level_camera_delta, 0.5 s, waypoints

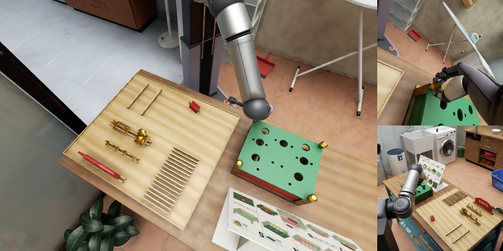R 247 631 380, 0 100 1, 77 -1 63, 14, tips 4 26 103, 21 49 104, 4 56 105, -9 36 47. Base. Camera 748, -2 88 48, 100 3 0

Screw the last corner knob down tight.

R503499499500501500503t500498500i500502500m500502500r500500500 B500500500
